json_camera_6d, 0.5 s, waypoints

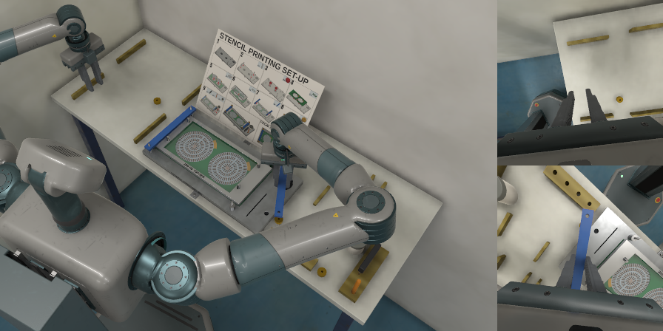R 102 50 1475, 1 56 83, -99 -11 8, 23. L -511 -271 1612, 0 56 83, 62 -64 44, 29. Base. Camera 1339, 0 -56 -83
{"right": {"position": [0.102, 0.050, 1.475], "rotation": [-0.133, 0.819, -0.558, -0.991, -0.106, 0.081], "gripper": 0.023}, "left": {"position": [-0.511, -0.271, 1.612], "rotation": [-0.781, -0.516, 0.351, 0.624, -0.645, 0.441], "gripper": 0.029}, "base": [0.000, 0.000, 0.000]}

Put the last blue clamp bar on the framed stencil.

{"right": {"position": [0.014, 0.029, 1.496], "rotation": [-0.618, 0.650, -0.442, -0.786, -0.510, 0.349], "gripper": 0.015}, "left": {"position": [-0.511, -0.271, 1.613], "rotation": [-0.781, -0.516, 0.351, 0.624, -0.645, 0.441], "gripper": 0.029}, "base": [0.000, 0.000, 0.000]}
